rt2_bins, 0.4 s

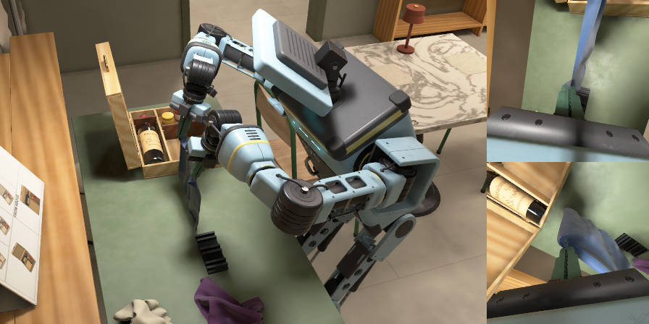R 458 -254 236, 31 -2 -95, -58 78 -21, 3. L 488 -59 239, 27 -30 -91, -94 13 -32, 2. Base. Camera 888 1020 1192, -35 -70 -62, -90 43 3

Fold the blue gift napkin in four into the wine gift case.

0 133 127 109 129 133 129 244 135 128 109 128 134 128 254 128 128 128
